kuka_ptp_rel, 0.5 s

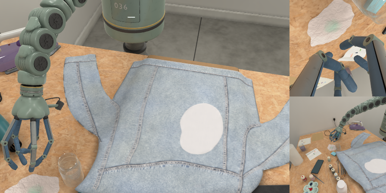R joints -3 35 9 1 24 12 -32, 844 -92 856, 61 4 -79, 79 6 61, 65, tips 0 38 138, 15 -5 192, 23 32 191, -23 32 191, -15 -5 192. Torso joints 237. Camera 1198 328 1603, -67 -15 -73, -22 97 0

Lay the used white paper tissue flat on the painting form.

PTP_REL {A1 -0.02, A2 0.20, A3 0.00, A4 -0.18, A5 0.12, A6 0.04, A7 0.09}
GRIP(65.3)
SET_thumb({thumb_x 0.0, thumb_y -0.2, thumb_z -3.4})
SET_torso({t1 -45.2})
